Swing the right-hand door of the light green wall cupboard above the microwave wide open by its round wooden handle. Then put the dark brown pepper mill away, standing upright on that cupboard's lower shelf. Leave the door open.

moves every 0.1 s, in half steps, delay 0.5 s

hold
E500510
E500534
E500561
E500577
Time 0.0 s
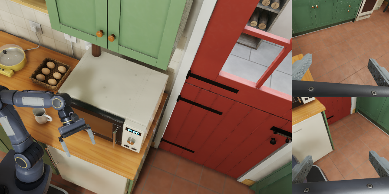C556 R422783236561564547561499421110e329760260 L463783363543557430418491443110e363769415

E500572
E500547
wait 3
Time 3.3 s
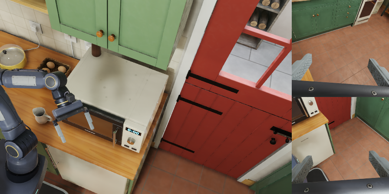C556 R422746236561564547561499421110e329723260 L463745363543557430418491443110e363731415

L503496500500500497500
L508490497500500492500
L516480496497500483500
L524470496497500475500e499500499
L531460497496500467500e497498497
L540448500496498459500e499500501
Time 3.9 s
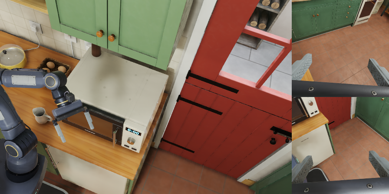C556 R422745236561564547561499421110e329723260 L463745363543557430418491443110e363731416

L544438504498494451500e497502503
L547428510498490445500e496504501
L548422520501486442500e497504503
L548416531504480439500e497504503
L545410545505472438500e496504504
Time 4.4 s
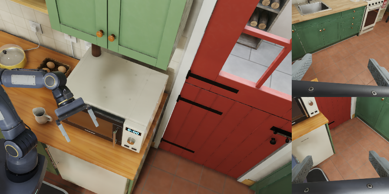C556 R422745236561564547561499421110e329722260 L469738362554544428418508443110e363731416

L538412558508464441500e494504503
L533414572513456445500e496504504
L529420588515448448500e496504504
L520430599517442455500e496504504
L512446607518438467500e496504504
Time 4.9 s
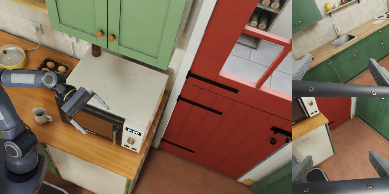C556 R422745236561564547561499421110e329723260 L483717367578510438442549435110e363731416

L502458615520434474500e497504506
L493476615520432486500e499504504
L483486613517432494500e497504503
L476502609516436504500e497502503
L471514600516440513500e497502503
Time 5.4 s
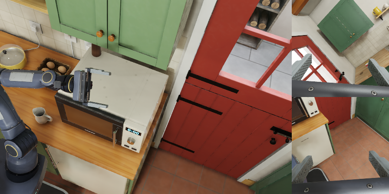C556 R422745236561564547561499421110e329722260 L490697386593477472497572431110e362732417

L466524593514442520500e499502501
L465530581510448524500e500502503
L465532567507456524500e500500503
L466532554506462525500e500500500
L469530543504470524500e500500500
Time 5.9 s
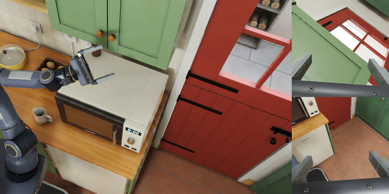C556 R422745236561564547561499421110e329722260 L488691417591467524540581458110e361733418

L475526534503476520500
L479518524501482516500e503500500
L486512514501488510500e503502503
L493506507500494506500e501500501
hold
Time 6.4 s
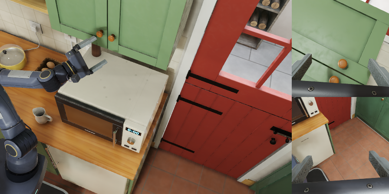C556 R422745236561564547561499421110e329722260 L478700439576482562533593486110e361734419

hold
L510498510500500500460
L521494521500500500460
L537492534501500499460
L547490544
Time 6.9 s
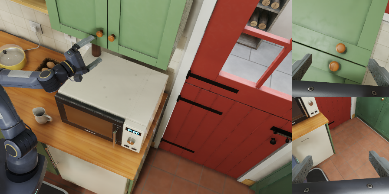C556 R422745236561564547561499421110e329722260 L474704443570489571524597491110e361734419

L547492544499502499460
L538492538499502499460
L528494528500500500466
L518496518
L509496508
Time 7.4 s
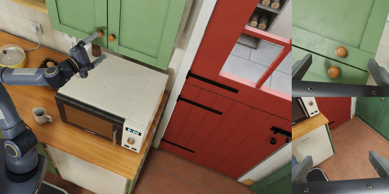C556 R422745236561564547561499421110e329722260 L479703448569489571524597491109e364732418

hold
hold
L497500500501500499460
L499500501501500499460
L499498501500500500468
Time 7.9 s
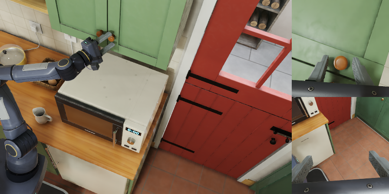C556 R423745236561564547561499421110e329722260 L489702457570489571524597491046e372728416

hold
hold
hold
hold
hold
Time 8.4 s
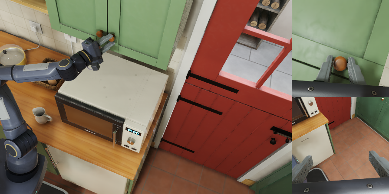C556 R423745236561564547561499421110e329722260 L489702457570489571524597491028e372728415

L494494492
L489492477501498499500
L486490455503496497500
L484490431506494497500
L487490414508494497500
L494490407510494499500
L501490402510494499500
L510490402510494499500
L520488407510494499500
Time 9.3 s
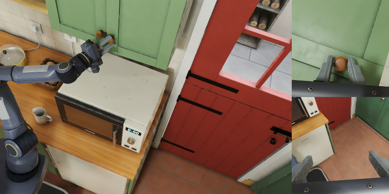C556 R423745237561564547561499421110e329722260 L488702453568488573525597493029e372728415

L527488408511494500500
L535488408511494500500
L541488414511494500500
L549488419511494500500
L555488422511494500500
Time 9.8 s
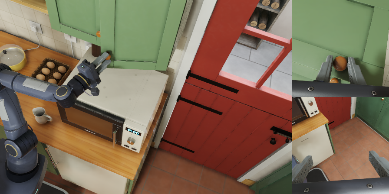C556 R423745237561564547561499421110e329722260 L487702429561483577525597502029e380725412

L563488428510494501500
L568486435510494501500
L572486442510492501500
L575486450510492501500
L578486459508492503500
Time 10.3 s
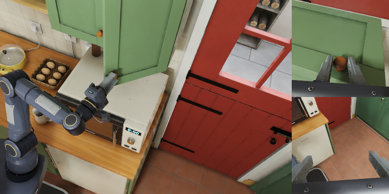C556 R423745236561564547561499421110e329722260 L495702407555479581522597510029e401721402

L575486467508494503500
L568486477507494501500
L557486486508494500500
L542486494507496499500
L534486500507498499500
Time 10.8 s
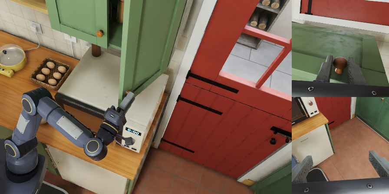C556 R423746236561564547561499421110e329722260 L512702386549477584515597518029e425723384

L524486504506498497500
L517486506506498497523
hold
L500486508
hold
